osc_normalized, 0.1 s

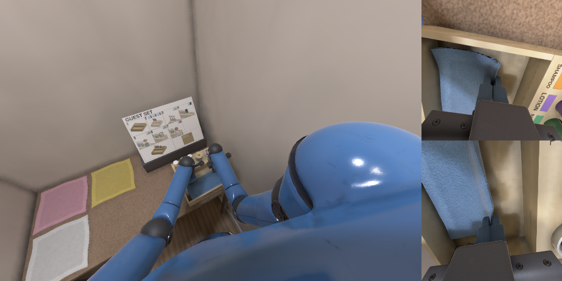R 477 -279 55, 0 0 -100, 100 0 0, 4. L 477 -115 55, 0 0 -100, 100 0 0, 6. Base. Camera 97 -37 911, 55 -31 -78, -49 -87 0

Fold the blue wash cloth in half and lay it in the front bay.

[0.010, 0.000, -0.010, 0.000, 0.000, 0.000, 0.97, 0.009, 0.001, -0.010, 0.000, 0.000, 0.000, 0.85, 0.000, 0.000, 0.000]
